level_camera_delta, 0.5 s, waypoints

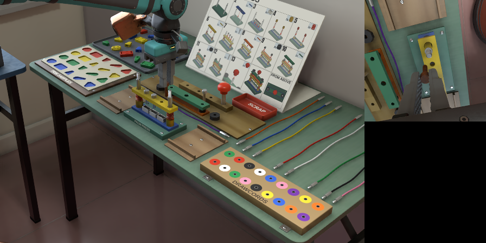R -38 674 1305, -1 100 1, -75 0 -66, 12. Base. Camera 811, 0 52 85, 100 -1 0

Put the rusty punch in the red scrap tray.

R696499563531503528495 B500500500
